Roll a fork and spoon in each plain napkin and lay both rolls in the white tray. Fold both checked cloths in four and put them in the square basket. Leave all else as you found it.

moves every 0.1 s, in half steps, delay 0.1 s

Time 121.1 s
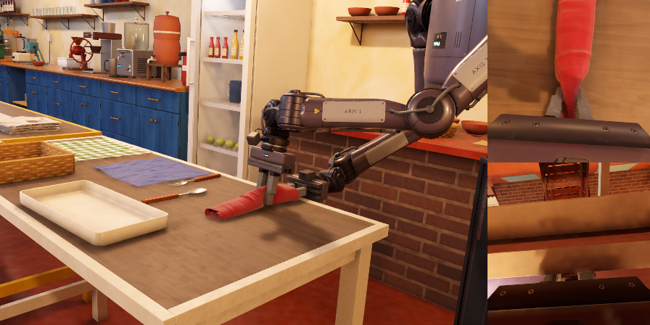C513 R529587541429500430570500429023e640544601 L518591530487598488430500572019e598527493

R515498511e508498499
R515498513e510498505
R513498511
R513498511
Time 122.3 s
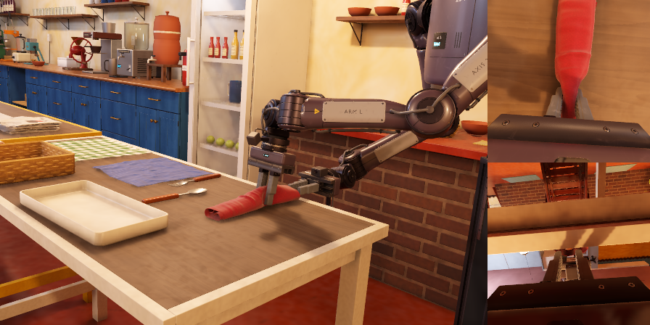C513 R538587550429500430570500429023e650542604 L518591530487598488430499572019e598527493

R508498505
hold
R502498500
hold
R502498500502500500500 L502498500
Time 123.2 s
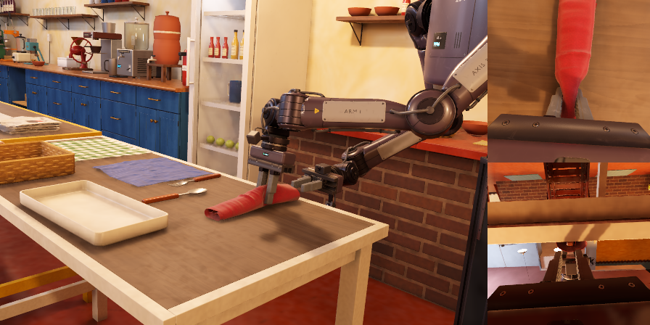C513 R541585554429501430570507429023e653541605 L518590530487598488430500571019e598527493

R512482523530500523500 L500472496
R512482523530498523507 L500472496
R512482521530498523500 L498472496
R510482521530498523500 L499476492
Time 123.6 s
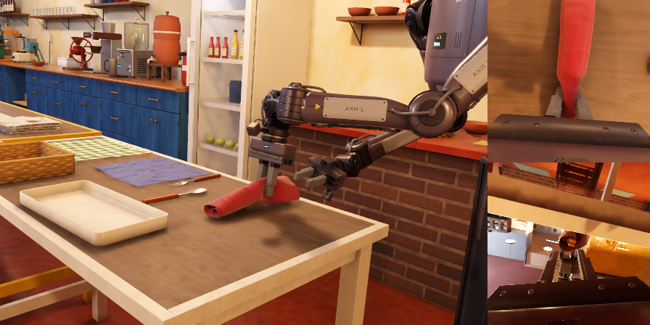C513 R543582558429505430568530433030e658539610 L517585529487598488430499571019e599527495

R507486517530496521500 L497480490500502500500
R503488514531492519500 L497484490500506500500
R499490514531490519500 L495488488500508500500
R497492514531490519500 L495490486500510500500
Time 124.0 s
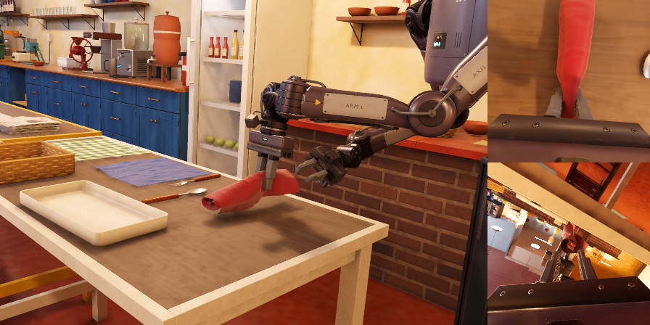C513 R545579563430511429563558448030e661536616 L516580528487598488432500573019e599527496

R495492512531488517500 L495490486500510500500
R495492512531488517500 L497490486500508500500
R495490512531490519500 L497490486500508500500
R497492514531490519500 L497490486500510500500
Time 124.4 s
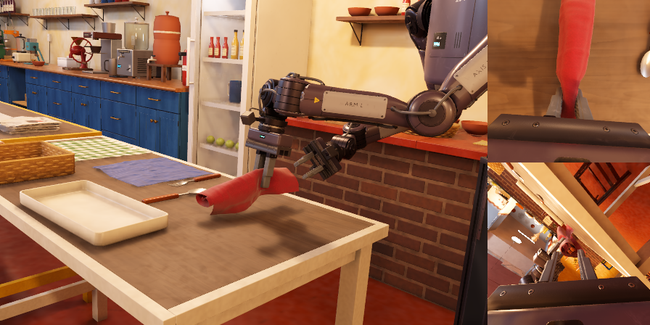C513 R543577566435520427557576469030e659535623 L515578525486599489437500578019e598527495

R497492514531490519500 L495490486500510500500
R495492514531490519500 L495490486500508500500
R495492512533488517500 L497492486500508500500
R495492514533488517500e483488535 L497492486500510500500
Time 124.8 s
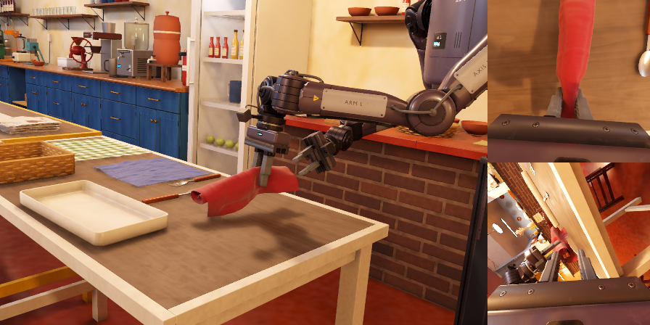C513 R542576570437528428547588493030e657533630 L513577522486599490443500582019e597526494

R495492514531490519500e485488533 L495490486500510500500
R495492514531490519500 L495488488500508500500
R495492516531490517500 L497488488500508500500
R495492516531490517500 L497490488500510502500
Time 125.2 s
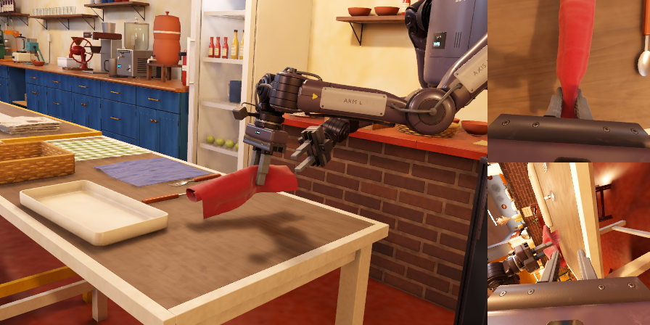C513 R540574573439537430535592519030e655531637 L512575519485599491448500586019e596525493

R495492516531490519500 L495490486500508502500
R495492514531488519500 L497490486500508500500
R495492514531488519500 L497490486500510500500e487486493
R493492515531488517500 L495492486500510500500
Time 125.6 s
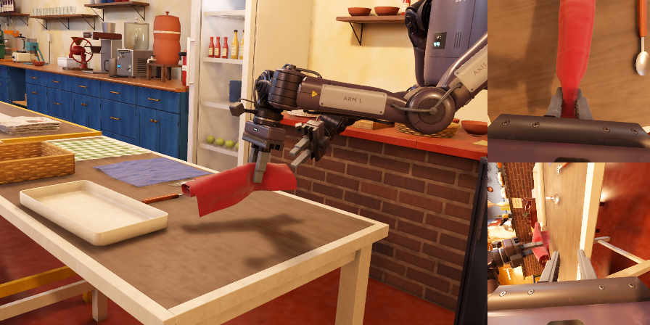C513 R539573577439545435520588543030e653528642 L510573517484598492454500589019e596525492

R495494516531486513500 L491492481500510500500
R493494513529480508500 L492494477500514500500
R493494513528476506500 L492494475500516500500
R493496513528476504500 L490496477500516500500
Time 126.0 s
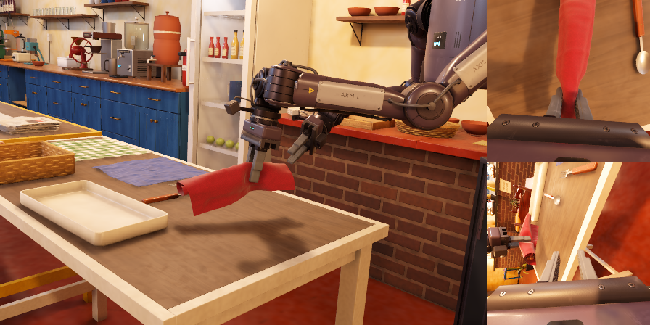C513 R537572580442554439505577564030e648525648 L508572513484598494463500593019e593522490

R495496514528476502500 L490498477500516500500
R495496516528476502500 L490496475500516500500
R493496515528476504500 L490496475500516500500
R493496515528476504500 L490496475500516500500
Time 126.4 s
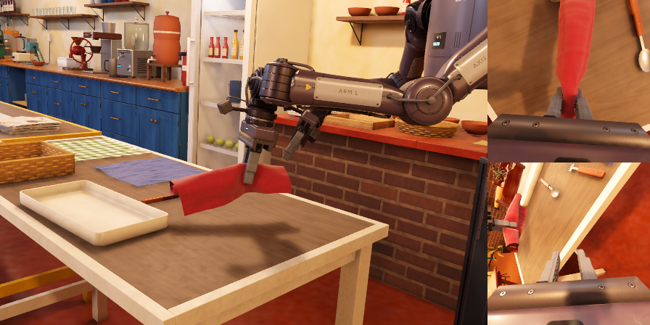C513 R535571584451565442490562578030e637521655 L505572508483598495474500597019e591520486

R493494517530476504500 L490494475500516500500
R495496518530476502500 L490496475500516500500
R495496518528476502500 L488496475500516502500
R493494515528476504500 L490496477500516502500
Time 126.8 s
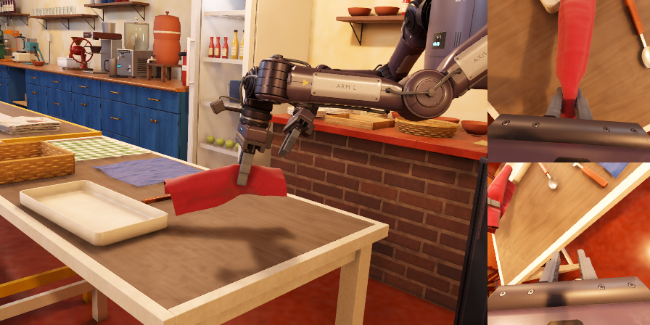C513 R533571588459576450473543586030e627516660 L502571503483599497487500599019e589517482

R493494515528474504500 L490496475500516500500
R493496517528474502500 L490496475500518500500
R492496519530476502500 L490496477502518500500
R493494515528478504500 L492496477502516500500
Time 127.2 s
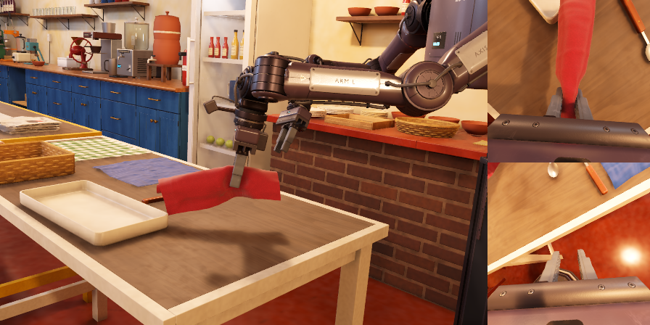C513 R531570592466585460455523586030e616512661 L499571498483598500500500600019e587513478

R495494514522482504500 L493496481500512500500
R497496510514488501500 L497496486500508500500
R500496504508494501500
R502496500
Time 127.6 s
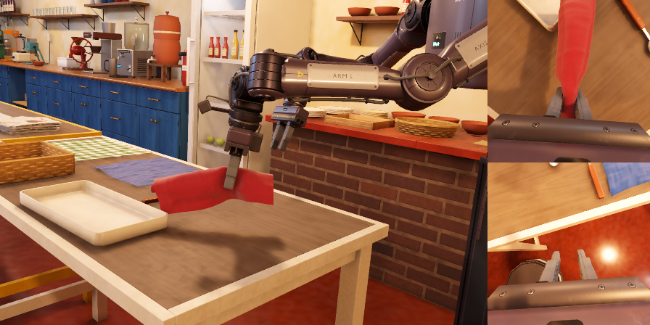C513 R529569595469590469444509582030e610511660 L497571494483599502509500600019e585510476

hold
hold
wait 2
R502500498
R504500496
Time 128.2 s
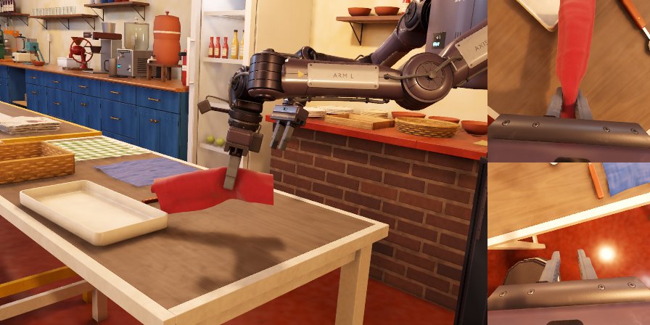C513 R529569595469591471443507582030e609511660 L497571494483599502509500600019e585510476

hold
hold
hold
L504498496
L509498493 B502498500
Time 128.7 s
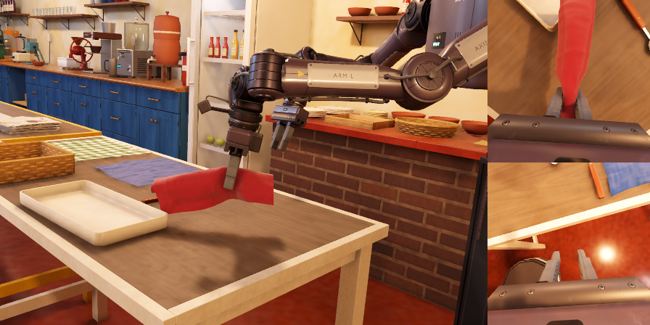C513 R529569595469591471443507582030e609511660 L497571494483599502509500600019e585510476

L515496489 B504495500
L517498485 B506492500
L519500486 B507491499
L521498484 B508490499
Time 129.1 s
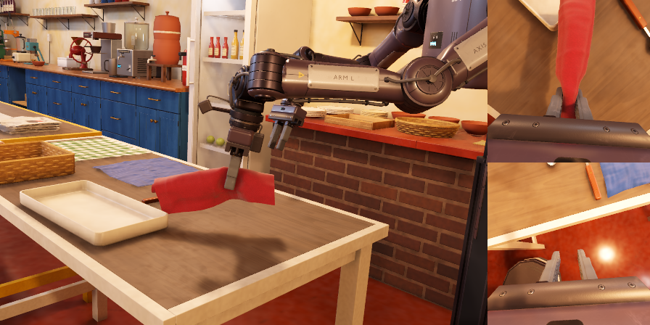C513 R527569597469591471443507582030e608511661 L497571493483598502509500600019e585512476

R502498500 L524496480 B509489499
L524498478 B509489499
L522498482 B508491499
L519498486 B506493500
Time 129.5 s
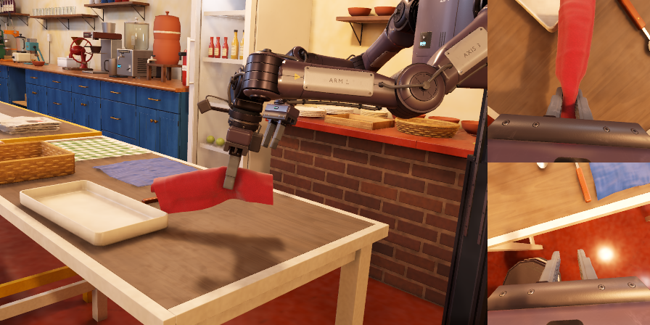C513 R522569602469591471443507582030e604511666 L496571494483598502510500600019e583515478

L515496487 B504495500
B502497500
L506498497
hold
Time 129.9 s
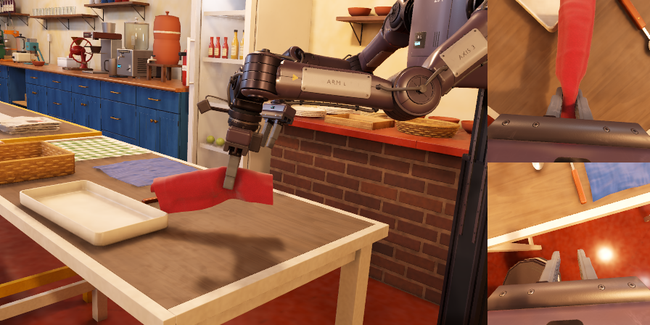C513 R521569603469591471443507582030e601511668 L497571494483599502510500600019e582516479

hold
hold
hold
hold
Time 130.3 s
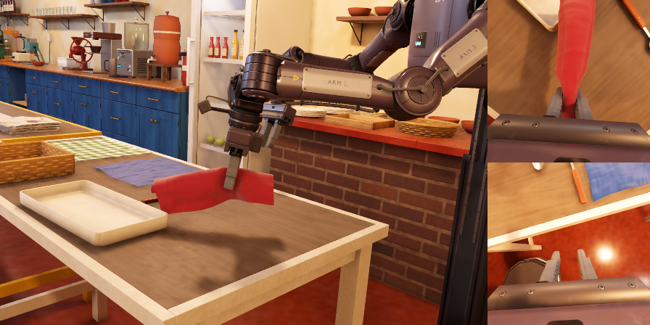C513 R521569603469591471443507582030e601511668 L497571493483599502510500600019e582516479

L504498498
hold
Le491482481
Le488470469
L502496498e486466469
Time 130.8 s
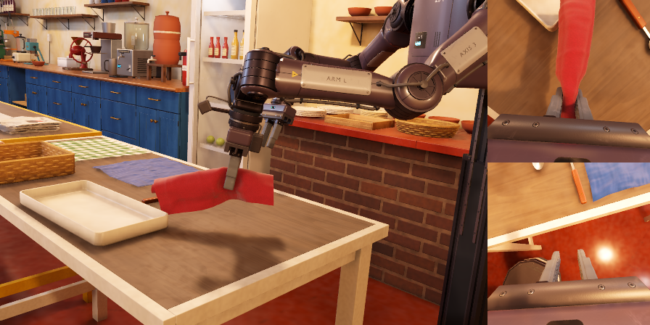C513 R521569603469591471443507582030e601511668 L497571493483598502510500600019e582515477

Le488468473
Le488468475
Le488466477
Le490466479
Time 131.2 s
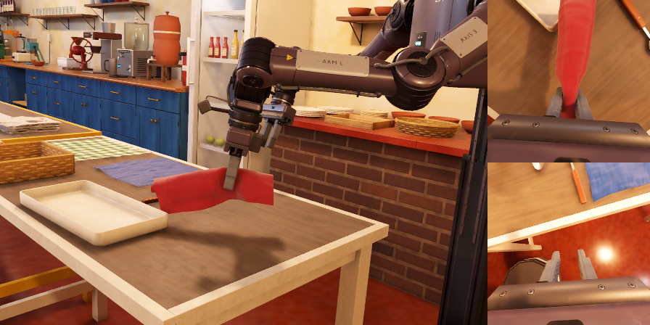C513 R521570603469591471443507582030e601511668 L497571493483599502510500600019e580509471

Le489466483
Le489466485
Le487464487
Le487464489
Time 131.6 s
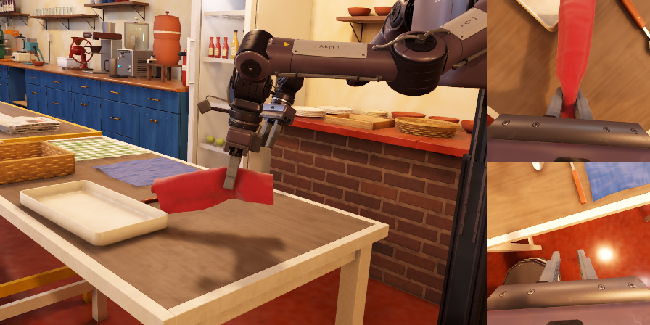C513 R521569603469591471443507582030e601511668 L497571493483599502510500600019e578502466

Le489464491
Le489462493
Le488462495
L504498498e488462497
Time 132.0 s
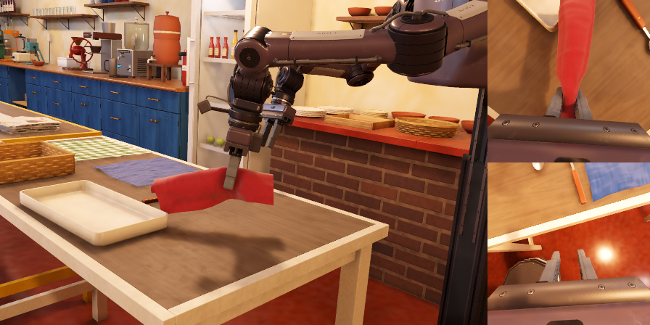C513 R521569603469591471443507582030e601511668 L497571493483598502510500600019e576494463

Le488458499
Le488462503
L505496492500504500500e494472500
L509494485500512500500e498484494
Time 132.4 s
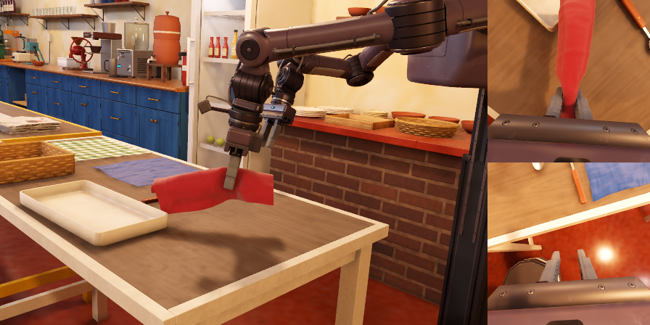C513 R521569603469591471443507582030e601511668 L497571493483599502510500599019e574485461

L512492477500520500500
L515492469500526500500
L517490463500530500500
L517490463500532500500
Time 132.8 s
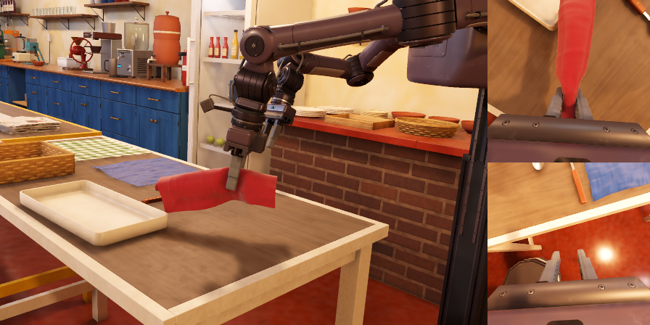C513 R521569603469591471443507582030e601511668 L499570488484599505526500596019e576482457

L517490463500530500500
L517490465500530500500
L517490463500530500500e511480483
L517490463500530500500
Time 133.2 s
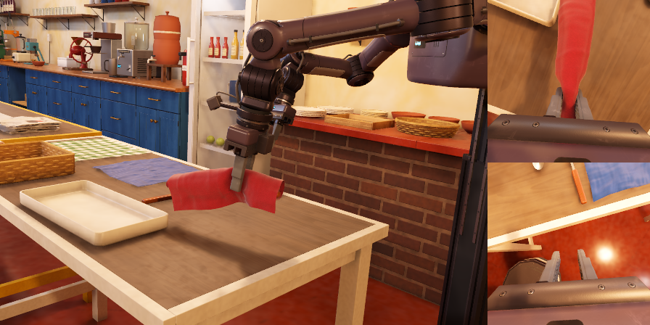C513 R521569603469591471443507582030e601511668 L502568480485599508548500588019e580480451

L515490469500526500500
L512494477500520500500
L507496487500512500500
hold
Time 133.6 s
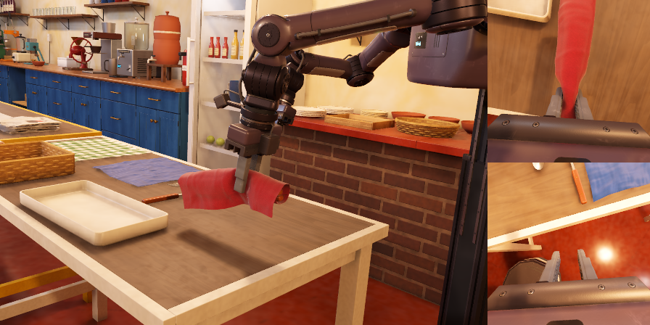C513 R521569603469591471443507582030e601511668 L504566474487599511562500578019e582477447

hold
hold
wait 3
B501499500
B502498500
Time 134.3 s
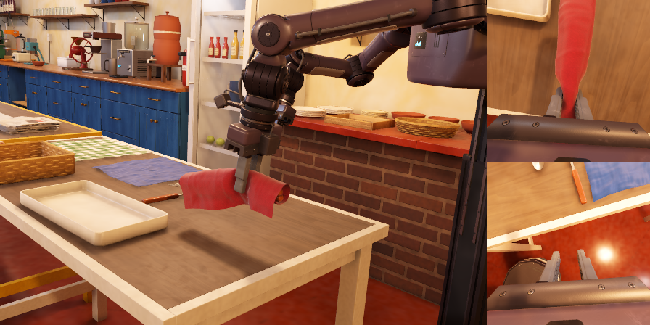C513 R521569603469591471443507582030e601511668 L504566473487599511564500577019e582477447

B503497500
B503496500
B504495499
L504496500 B504495499
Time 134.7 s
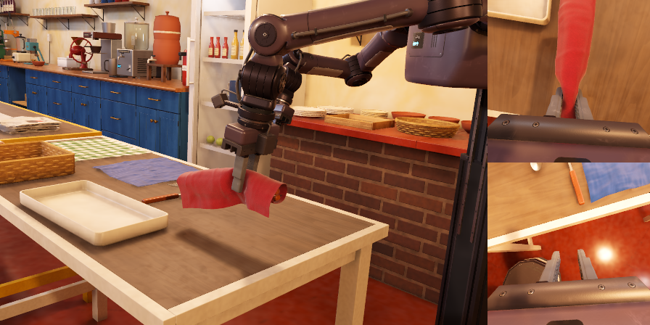C513 R519569604469591471443507582030e600511669 L503566474487599511564500577019e581477448

L504496500500500502500 B505494499
B505494500
B506493500
B506493500
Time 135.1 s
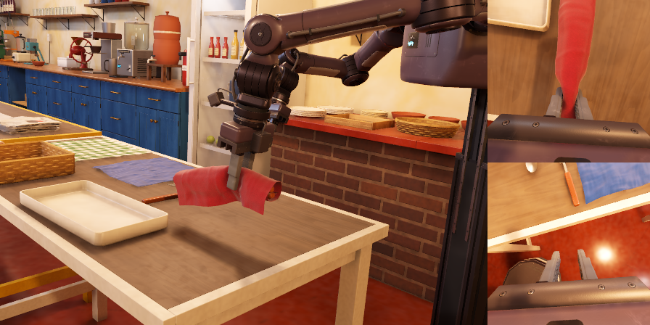C513 R517569607469591471443507582030e598511671 L500566477486598511564500577019e579477450

B506492499
B507492499
B507492499
B507492499
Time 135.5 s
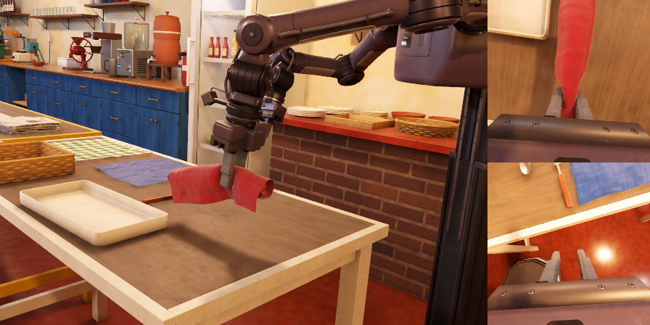C513 R513569610469591471443507582030e595511674 L497566481486598511564500577019e576477453

B507492499
B507492500
B506493500
B506493499
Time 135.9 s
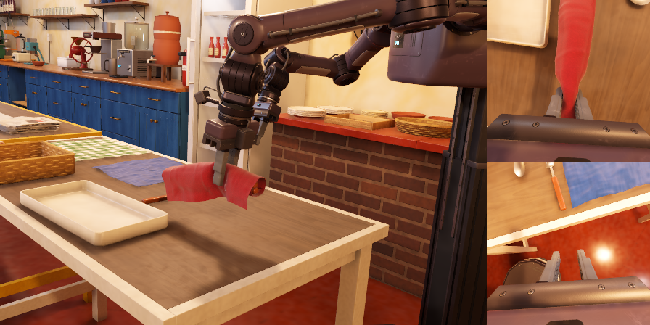C513 R510569613469591471443507582030e591511678 L493566484486598511564500577019e572477456

B506493499
B505493500
B505494500
B505494499
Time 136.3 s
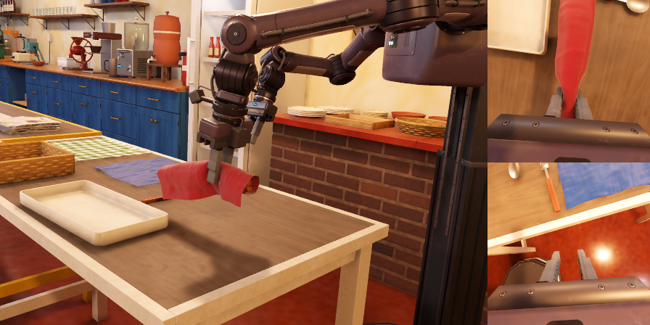C513 R507569616469591471444507582030e589511680 L490566487487598511564500577019e569477459

B504495499
B503496500
B503497500
B503497500
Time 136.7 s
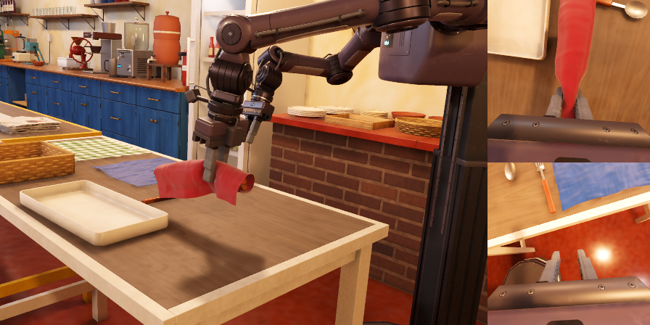C513 R505569618469591471444507582030e587511682 L488566489487598511564500576019e566477461

hold
B501499500
hold
B501499500
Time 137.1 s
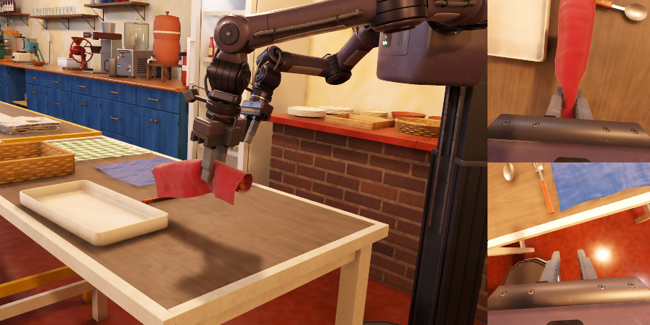C513 R504569619469591471444507582030e586511683 L487566490487598511564500576019e565477462

B501498500
B502497500
B503497499
B504496499
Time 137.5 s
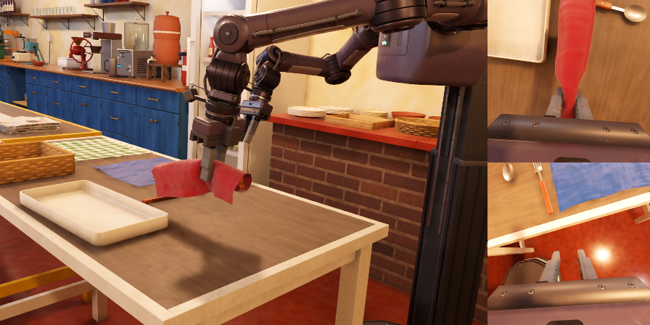C513 R504569620469591471444507582030e585511684 L486566490486598511564500576019e565477463

B504495500
B505494500
B506493499
B506493499
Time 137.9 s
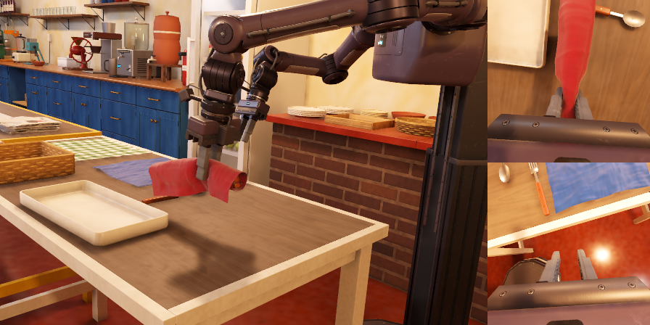C513 R502569622469591471444507583030e583511686 L484566493487598511565500576019e562477465

B506493500
B506492500
B507492499
B507492499
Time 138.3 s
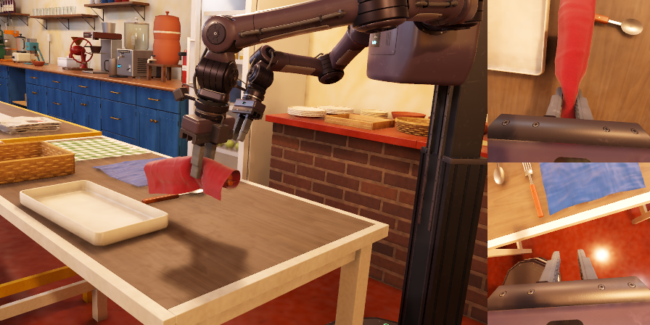C513 R498569625469591471444507583030e580511689 L481566496487598511565500576019e559477468

B507492499
B506492499
B506493499
B506494500
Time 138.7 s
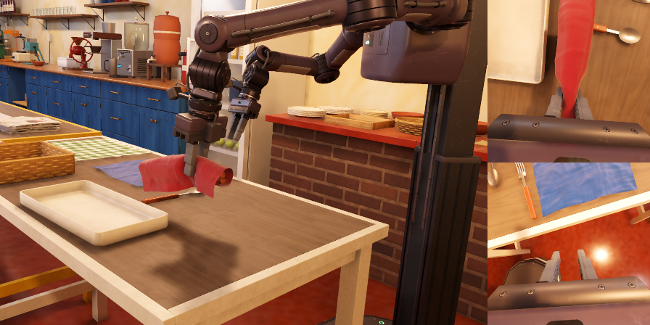C513 R495569629469591471444507583030e577511692 L477566499487598511565500576019e555477471

B505494500
B504494500
B504495499
B504496499
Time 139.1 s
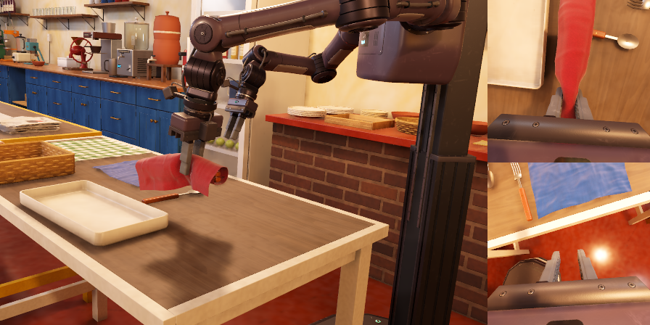C513 R493569631469591471444507583030e575511694 L474566502487598511565500576019e553477474

B503497500
B502498500
B501498500
hold
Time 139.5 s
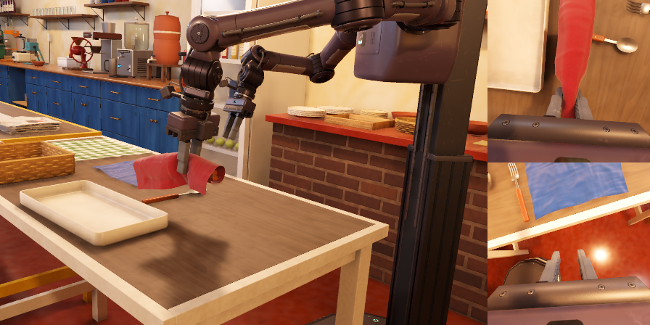C513 R491569632469591472445507583030e573511696 L473566503487598511565500576019e551477475

hold
B501499500
B503498500
B504498499
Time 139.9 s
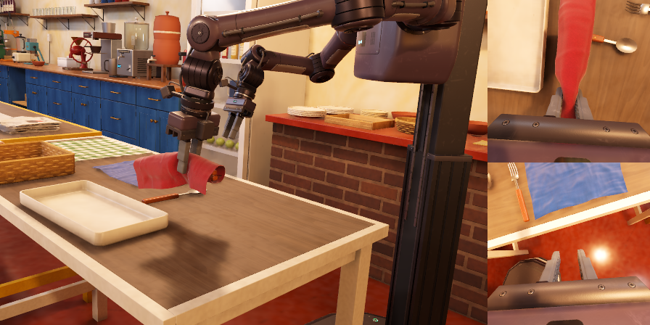C513 R491569633469591472444507583030e573511696 L473566503486598511565500576019e551477475

B504497499
B504496500
B505496500
B506495499
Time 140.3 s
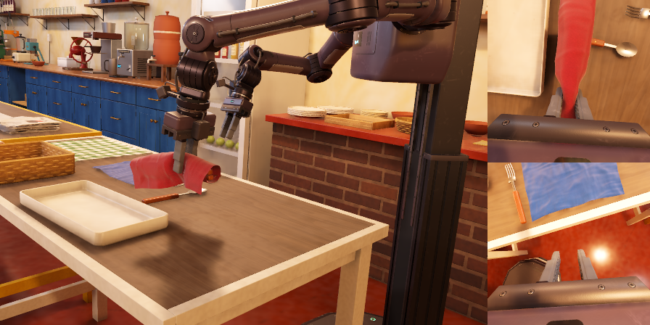C513 R489569634469591472445507583030e571511697 L470566505487598511565500576019e549477477

B507495499
B507494499
B508494499
B508494499
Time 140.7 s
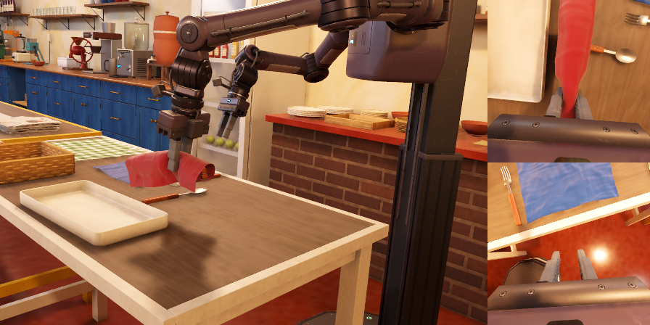C513 R486569636469591472445507583030e568511699 L467566507487598511565500576019e545477479

B508494500
B508494500
B508493499
B508493499
